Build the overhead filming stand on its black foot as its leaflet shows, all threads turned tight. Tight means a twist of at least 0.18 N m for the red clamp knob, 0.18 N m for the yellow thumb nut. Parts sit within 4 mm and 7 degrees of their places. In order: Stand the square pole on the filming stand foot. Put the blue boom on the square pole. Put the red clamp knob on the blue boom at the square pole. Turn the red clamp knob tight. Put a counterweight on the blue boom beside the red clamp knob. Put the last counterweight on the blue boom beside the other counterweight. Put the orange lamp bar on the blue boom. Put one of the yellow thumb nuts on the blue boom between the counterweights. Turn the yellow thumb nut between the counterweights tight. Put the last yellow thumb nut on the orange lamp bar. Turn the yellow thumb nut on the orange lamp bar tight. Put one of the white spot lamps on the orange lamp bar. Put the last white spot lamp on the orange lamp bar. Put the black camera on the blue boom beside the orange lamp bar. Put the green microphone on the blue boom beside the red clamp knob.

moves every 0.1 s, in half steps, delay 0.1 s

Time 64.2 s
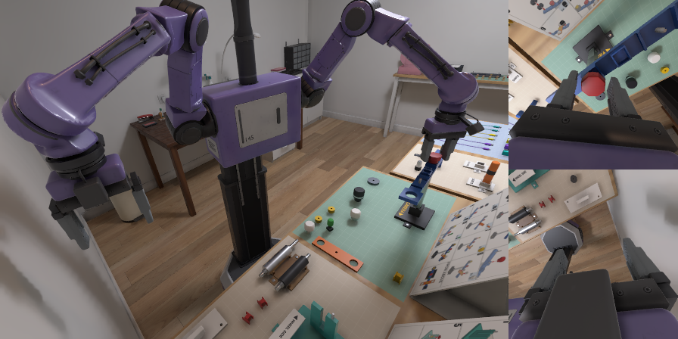C532 R431571321500600500413500450094e460496398 L633605412502600502400502507050e576503452

L500498500500500500460
L500498500500500500463
hold
L500498500500508500500
L500498500500544502500
L500498500502586502500e533498539
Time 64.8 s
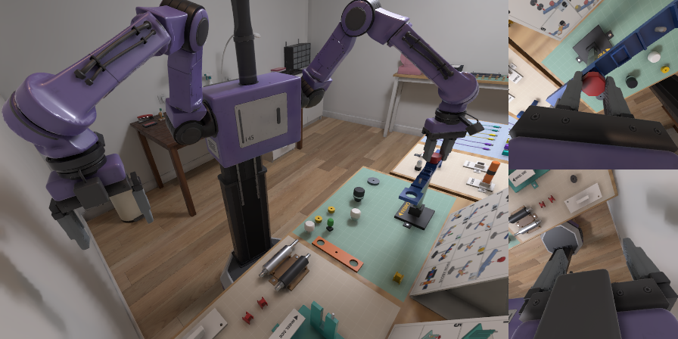C532 R431571321500600500413500450094e460496398 L633605412502600502400502509036e576503452

L500498500502620502500
L500498502502636504500
L500498500502640504500
L500500500502642504500e550514561
L498500500502642504500
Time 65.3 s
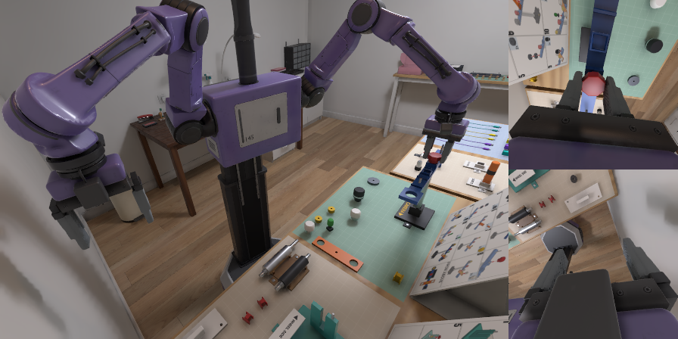C532 R432571321500600500413500450094e460496398 L633605413502600502439499580036e583503461

L498500500502644504500
L498500500502644504500e552530561
L500500500502644504500
L500500500502644504500
L500500500502642504500e551544553
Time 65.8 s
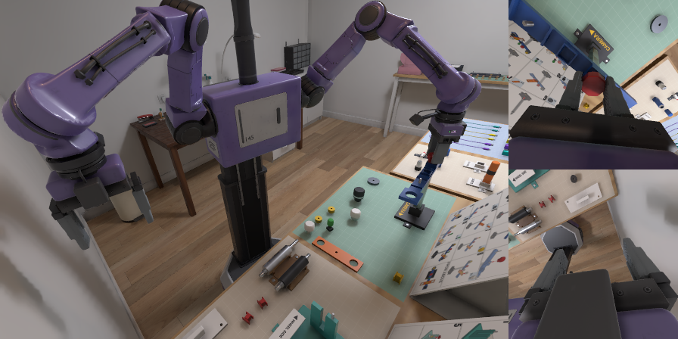C532 R432571321500600500413500450094e460496398 L633605412502600502534497594036e593508473

L500500500502642504500
L500500500502642504500e547552549
L500500500502644504500
L500500500502644502500
L500500500502644502500e537554537
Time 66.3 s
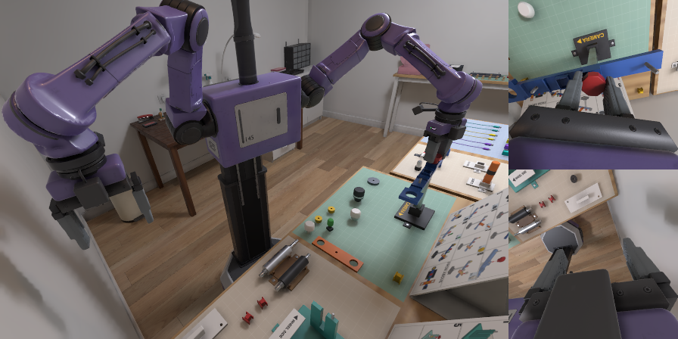C532 R432571321500600500413500450094e460496398 L633605412502600502597498523036e603517482

L500500500502644502500
L500500500502642504500
L500500500502642504500e527554525
L500500500502644504500
L500500500502644504500
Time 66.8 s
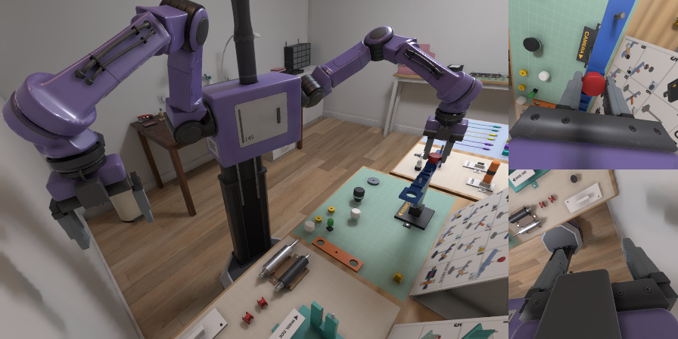C532 R432571321500600500413500450094e460496398 L633605412502600502573500431036e609527488

L500500502502644502500
L500500502502644502500
L500500502502644502500e514540512
L500500500502644502500
L500500500502644504500
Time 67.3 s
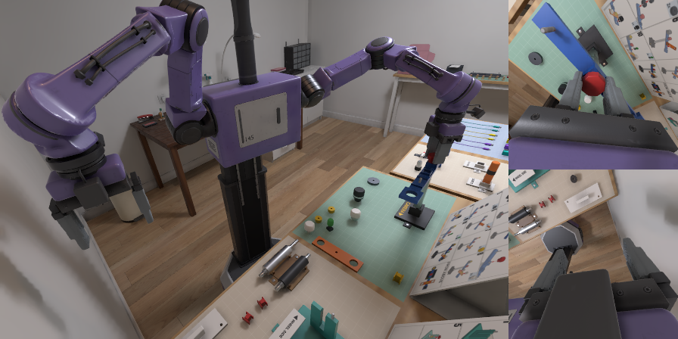C532 R431571321500600500413500450094e460496398 L633605413502600502482502402036e613535492

L500500500502644504500
L500500500502644502500
L498500500502644502500
L500500500502644502500e508526504
L500500500502636502500
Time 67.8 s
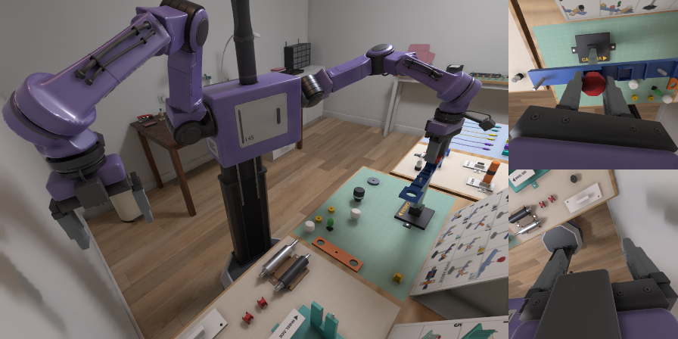C532 R431571321500600500413500450094e460496398 L633605413502600502408502461036e614540493

L500500500502600502500
hold
hold
hold
hold
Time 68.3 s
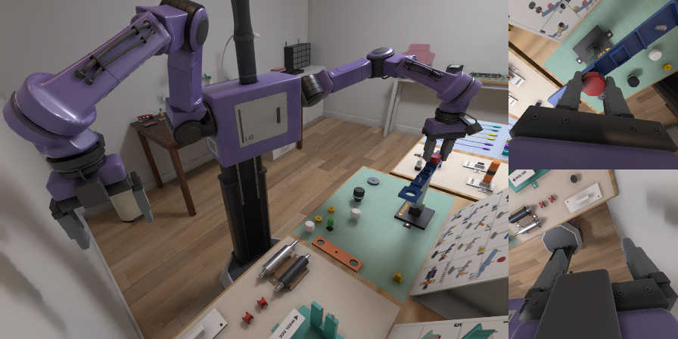C532 R432571321500600500413500450094e461495398 L633605413502600502401501512036e615543493

hold
R483500522 L500500500500502500515
R467500547 L500496500
R444500579 L500474500500502500500
R429498600e492482566 L496448504500498500500
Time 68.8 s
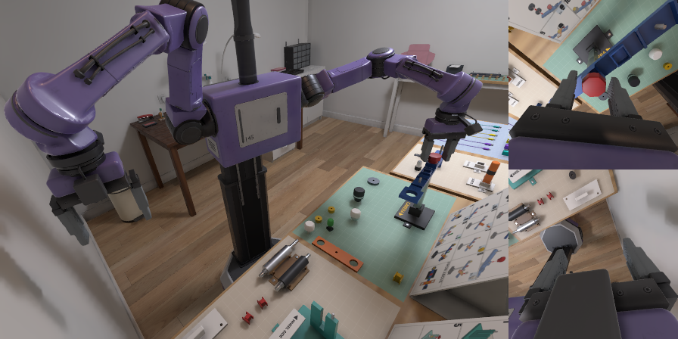C532 R429571325500600500413500450094e460495399 L633605412502600502401501513051e615543493

R421498614e496486570 L480426509500478500500
R419500620e515496558 L460418517500454500500
R417500620e531504543 L437424522500432500500
R419500618e527504537 L419436528502416500500
R427500606e513500534 L409450534502408500500
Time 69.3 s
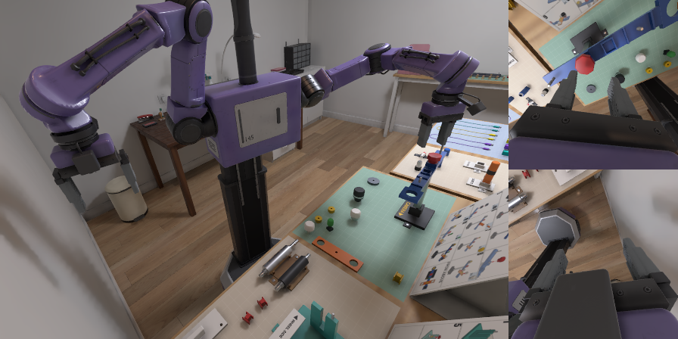C532 R413571348500600499413500450094e461492412 L627591415501600502401501489051e614540496

R440500589e501498530 L403456538502402500500e491502536
R461500559 L399460539500402502500e495516534
L399462539500400502500e499526528
L401464540500402502500e499526524
R498500502 L401464540502402502500e502526518
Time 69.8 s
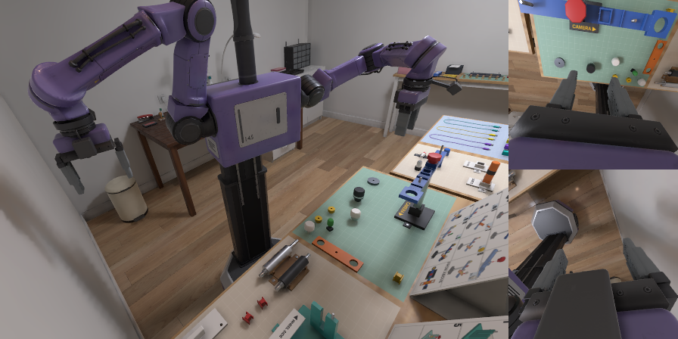C532 R404571362500600500413500450094e462492417 L607582422500600502429501430051e612540503

L403460540502402502500e500516512
L403458542502400502500e500512508
L403456544502400502500e500508504
L403458544502400502500e498500504
L403458542502402502500e498492498
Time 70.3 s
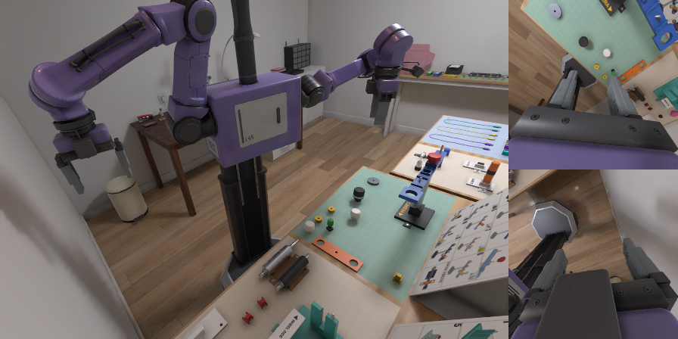C532 R403571362500600500413500450094e462492417 L588574430498600501488501401051e612544506

L405458542502404502500e496484498
L409460538502416502500e496478494
L419464534502432502500e496476494
L443476525502456500500
hold
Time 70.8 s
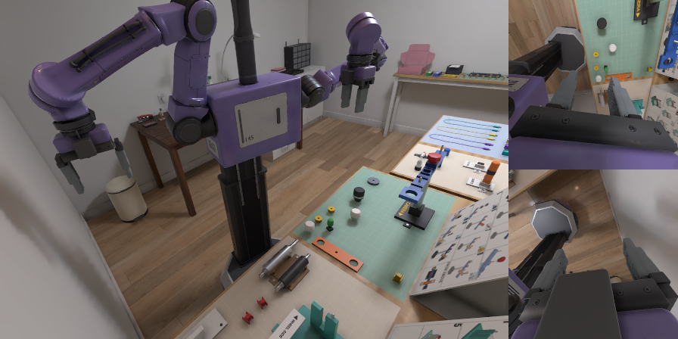C532 R403571362500600500413500450094e462492417 L571566438498600500545501411051e611541506

L488496506
hold
hold
hold
hold
B499500495
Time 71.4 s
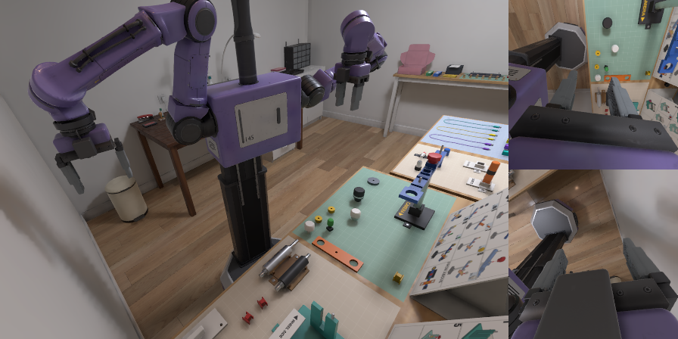C532 R404571362500600500413500450094e462492417 L568565439498600500551501414051e611540506

B498500487
B497500476
B496500467
B494500458
R496500502 L498498498 B493500451
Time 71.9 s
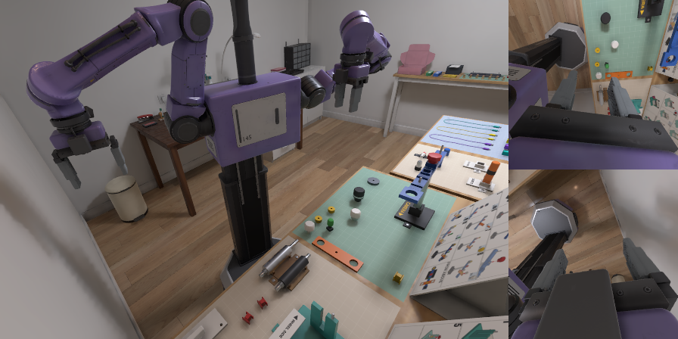C532 R397571368500600500410500455094e458492420 L566565435498600501545502411051e613540498

B492500443
B491501436
L498500500 B491501430
B490501427
B489501424
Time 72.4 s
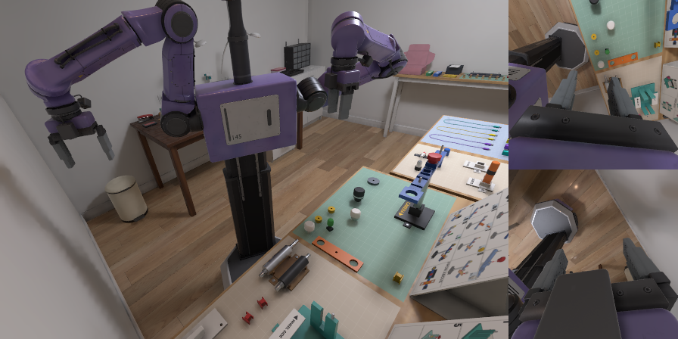C532 R375571394500600500403500476094e447492430 L555565421498600501524502403051e614539473

R500500502 B489501421
B489501419
L500500500 B489501419
B489501420
B489501422
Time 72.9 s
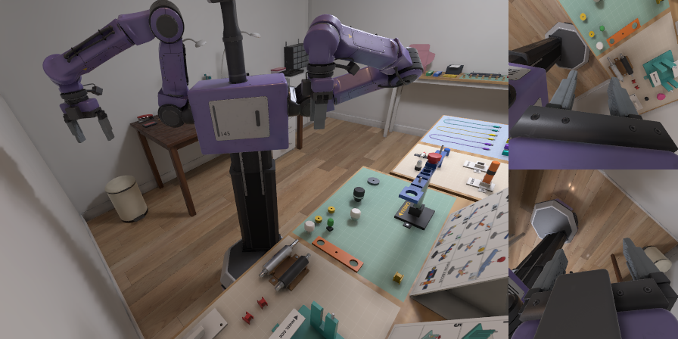C532 R356571435500600500400500506094e435492448 L536565408498600502494502400051e608539440

B490501425
B491501430
L502500500500500502500 B491501435
B492501442
B493501449
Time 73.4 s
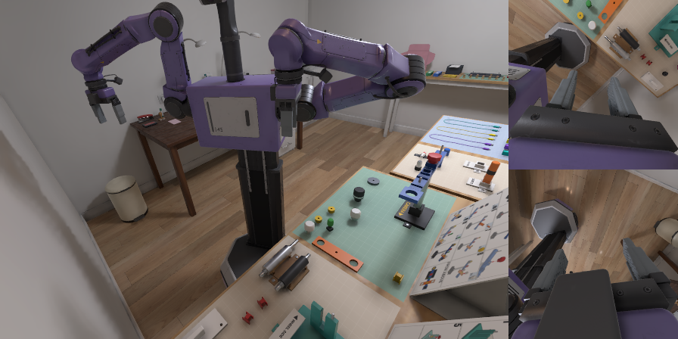C532 R350571476500600500406500533094e430492467 L515565400499600502467502406051e594539411

R500500498 B494501457
B495501465
B497500474
L502500500 B498500484
R500498496 B499500493
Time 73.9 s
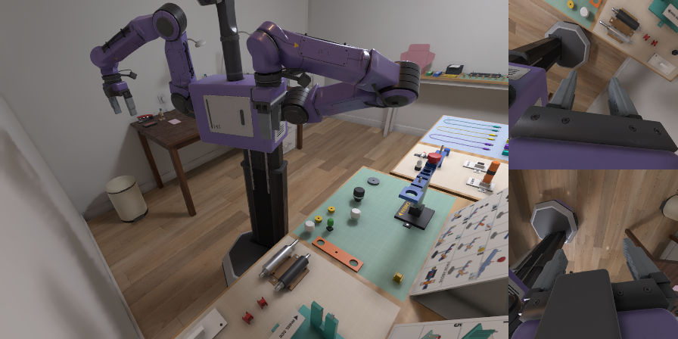C532 R351571499500600500412500547094e429492478 L504565399499600502453501412051e583540398

B504500496
B514500493
B525500487
B535500480
B544499474
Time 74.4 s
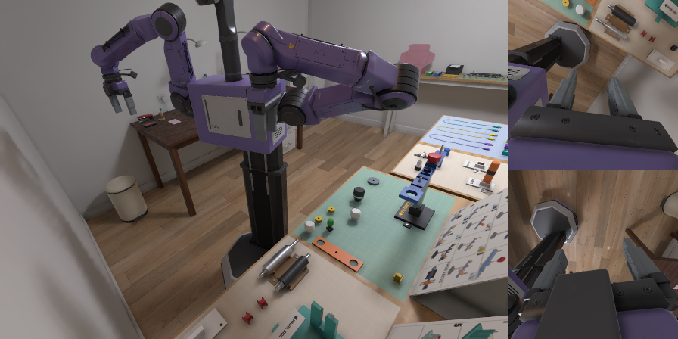C532 R351570499500600500413500549094e427492475 L501565397498600502451501413051e578540391

B551499470
R498502500 B557498469
L498500500 B563498467
B566498465
B567498465
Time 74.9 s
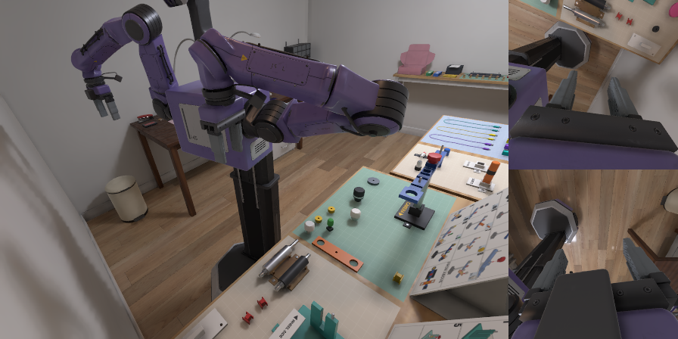C532 R337571488500600500419500558094e411492457 L475565369499600502442501419051e553540357

B567498464
B566498466
B562498468
B556498470
B549498474
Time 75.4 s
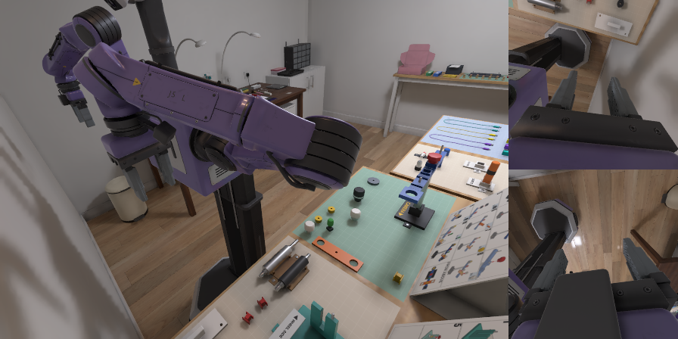C532 R319571476500600500427500568094e389492436 L440565340499600503432502427051e516540319

B541499480
B531499486
R504498502 L506498504 B521499490
B511499494
hold
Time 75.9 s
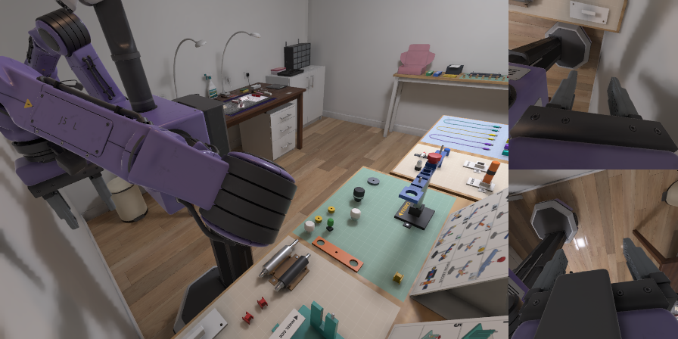C532 R308571471500600500432500574094e375492426 L418565326500600503426502432051e493540299

hold
hold
hold
hold
L513518478500496500500 B500500500
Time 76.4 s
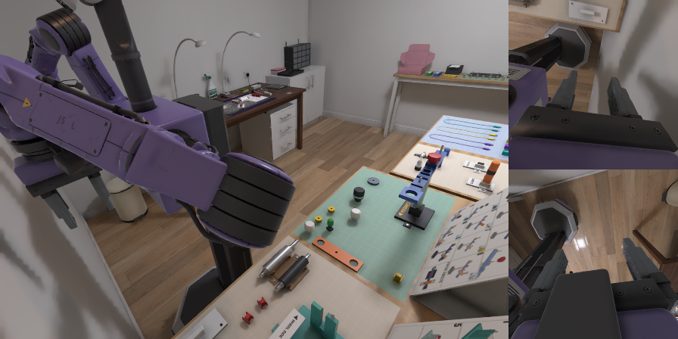C532 R308571471500600500433500574094e374492425 L418565326499600503426501432051e493540299

L531536459500490500504
L552558435500478500500
L562570416500466500503
L568578404500458500500e559636535
L569582400498452498500e563622552
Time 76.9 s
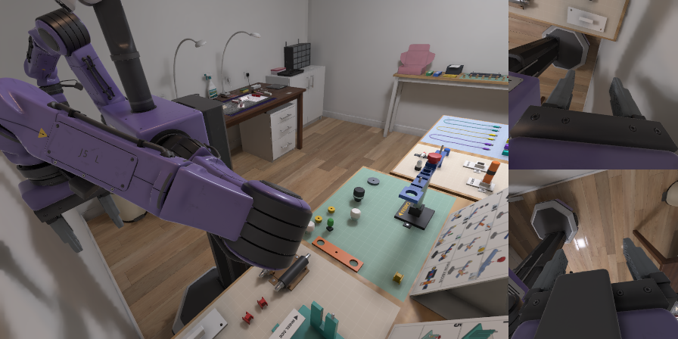C532 R308571471500600500433500574094e374492425 L425572318499600503433501425057e499553300

L573582400498450498500e562600568
L577582400498450498505e560574578
L581582400498450498500e558558581
L583582400498450496503e548544575
L583584400498448496500e542538571
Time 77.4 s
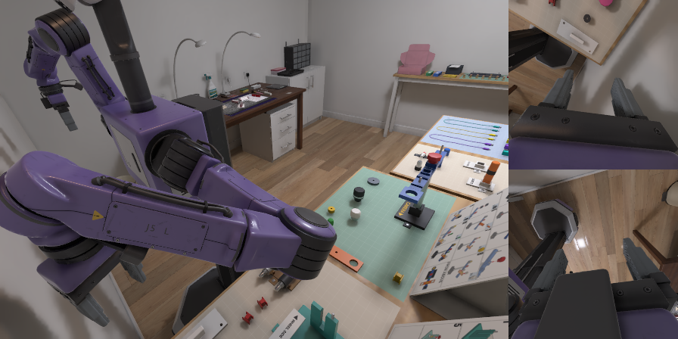C532 R308571471500600500433500574094e374492425 L438588298497600503461502408062e511574312

L582584402498448496503e534528563
L584584404498450498500e525524555
L586582404496450498503e519524546
L588582406496450498500e507536536
L588584406498450498500
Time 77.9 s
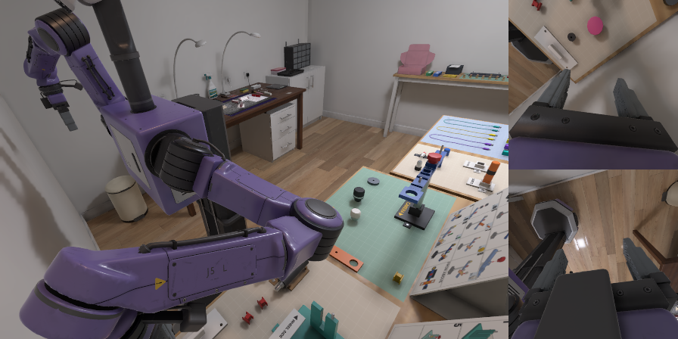C532 R308571471500600500433500574094e374492425 L454605278498600502495502400071e518580325

L586584406498450498500
L584586404498450498500
L582584404498450498500e480540494
L582584404498450498500e476536485
L580584402498450498500e473528473
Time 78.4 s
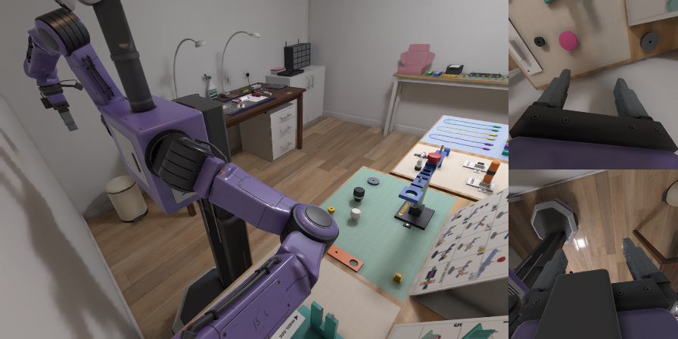C532 R308571471500600500433500574094e374492425 L471622260499600501529502404071e517587327

L577584400498452498500e471516463
L575584398498452498500e467508455
L571588400498450498500
L562592404498452498500e470468437
L556596411498454498500e472442431
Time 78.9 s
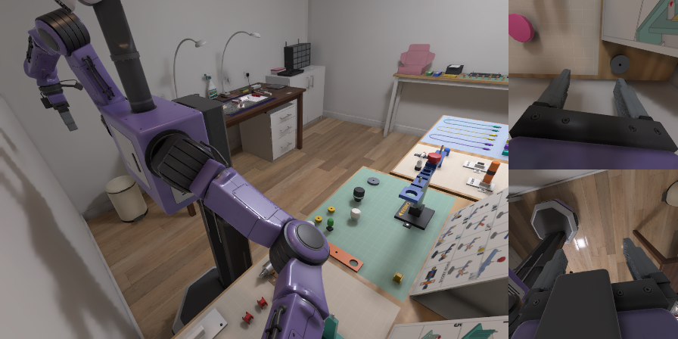C532 R308571471500600500433500574094e374492425 L486639240499600502559502419071e510590319

L546588433496468496500e476436437
L535576453494480496500e479444451
L523550475e487462470
hold
hold
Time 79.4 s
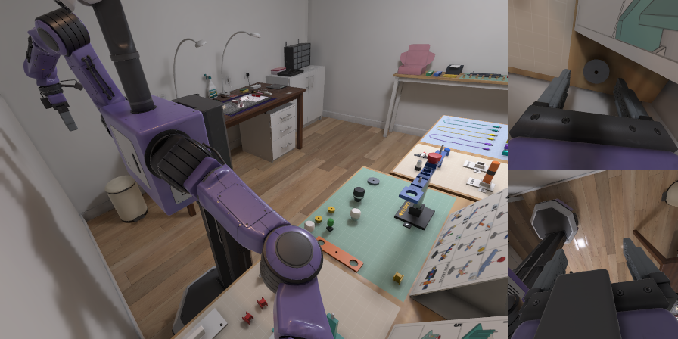C532 R308571471500600500433500574094e374492425 L494656228500600502574501433071e505580308

L504500496
L502500498
hold
L500504500500500500493
L500526500
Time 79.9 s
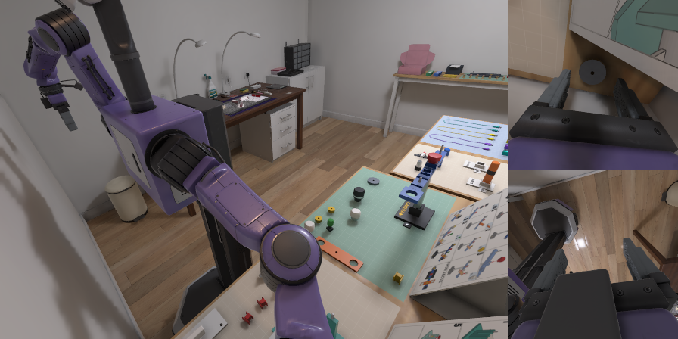C532 R308571471500600500433500574094e374492425 L494657227500600500575500434071e505579307

L500550502
L500556502
L500548500
L498528500
L498514500
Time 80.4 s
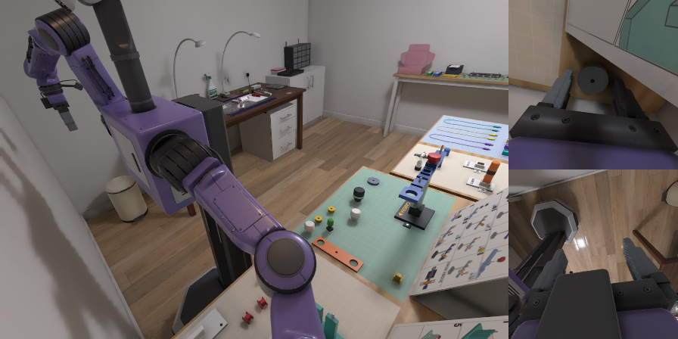C532 R308571471500600500433500574094e374492425 L494665228500600501575500434064e503582306

hold
hold
hold
L500500500500500500460
L500500500500500500460
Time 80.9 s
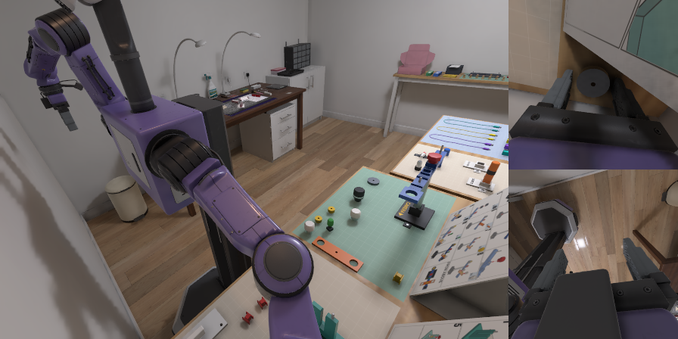C532 R308571471500600500433500574094e374492425 L494667228500600500575500434064e502583306

L500498500500500500460
L500498500500500500490
L502492500500500500490
L502458500500500500490e516478506
L500424500e526464513
L498426500e522470511
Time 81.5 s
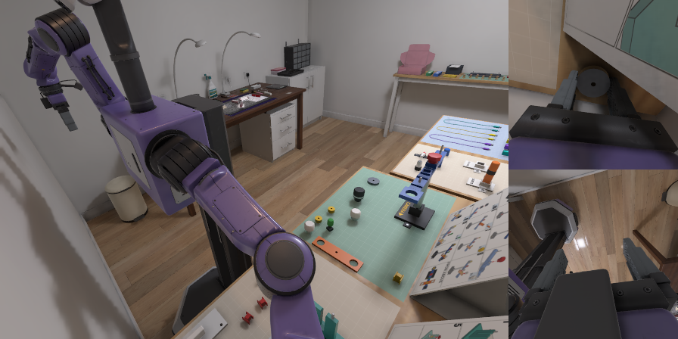C532 R308571470500600500433500574094e374492425 L495664228500600500575500434049e503582306

L498450502e514478508
hold
hold
hold
hold
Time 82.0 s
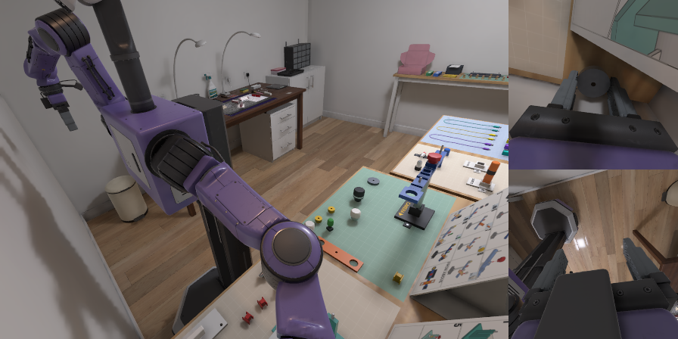C532 R308571471500600500433500574094e374492425 L494656228500600500575500434049e506578307

L492482518500508500500
L485464538500520500500
L478442561500538500500
L478426579500556500500e550534579
L476412589500568500500e546534583
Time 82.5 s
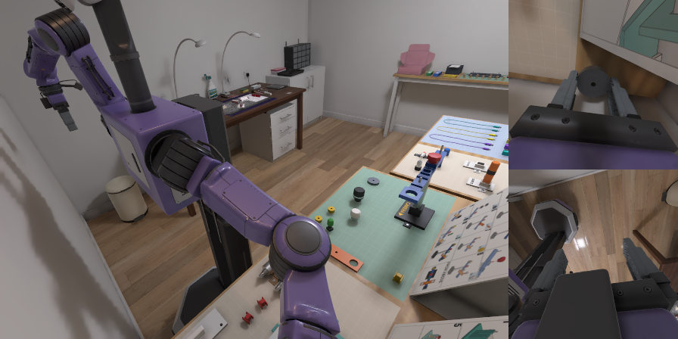C532 R308571470500600500433500574094e374492425 L491651234500600500566501425049e510580312

L476406593500574500500e540528581
L472406595500578500500e534518573
L470406597500578500500e530510567
L468408597500580498500e526502561
L468408597502580498500e525496555
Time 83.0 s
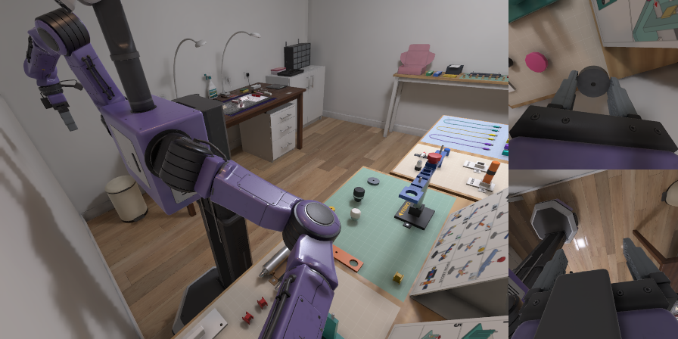C532 R308571471500600500433500574094e374492425 L486633252499600499521499402049e518585328

L468410599502580500500
L468410599502580500500
L466410599502580500500
L466410599502580500500
L466410597502580500500
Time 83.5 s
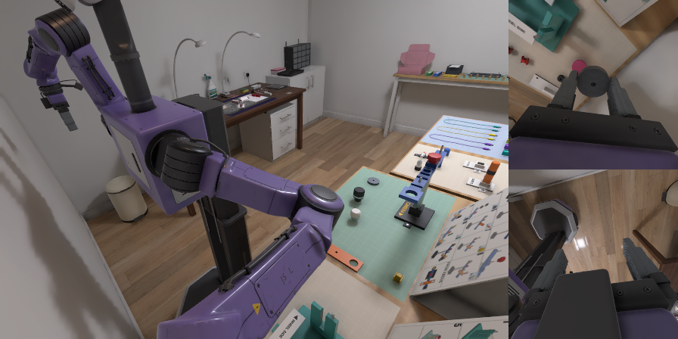C532 R308571471500600500433500574094e374492425 L480614271500600499467499406049e523583339

L468412595502576500500e519452534
L470420587502564500500e517446530
L474434573504548500500
L481456552504530500500
hold
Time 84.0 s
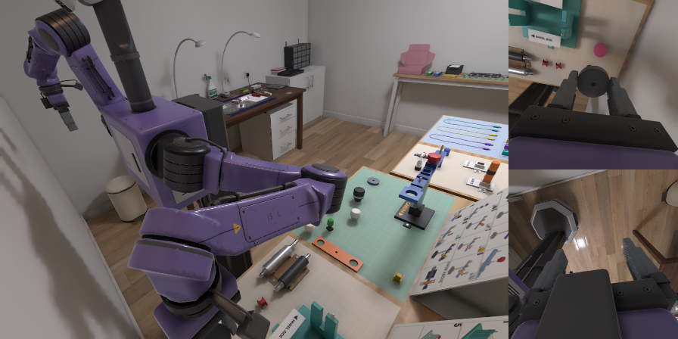C532 R308571471500600500433500574094e374492425 L474598288500600499430499429049e527575346

hold
hold
hold
hold
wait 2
B498500502
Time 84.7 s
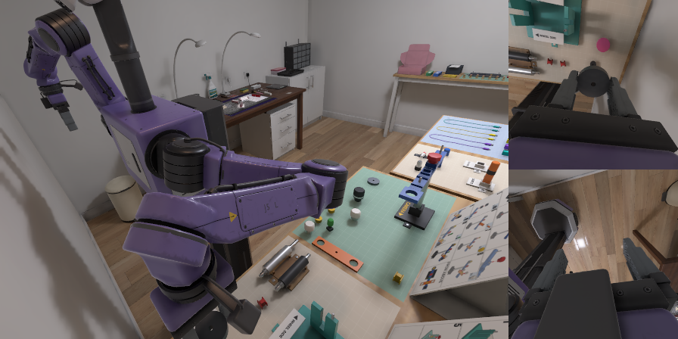C532 R308571471500600500433500574094e374492425 L473597291500600500427500432049e527572347

B493500510
B486500522
L506498504 B479499534
R506498504 B472499543
R504498502 B466498551
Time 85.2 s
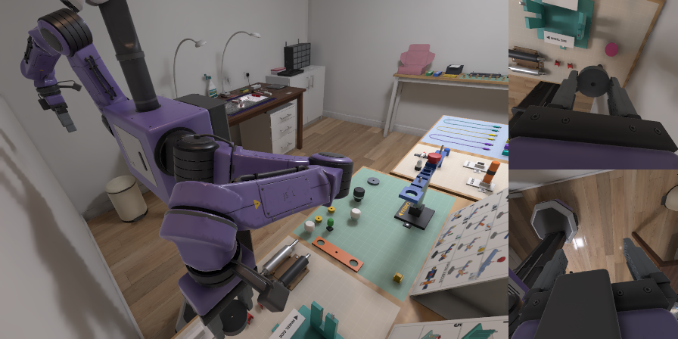C532 R308571467500600500428500570094e378492426 L484597297500600501431501428049e535572357

L504498504 B461498559
B456497567
B453497572
R500500502 L502498504 B450496576
B449496577
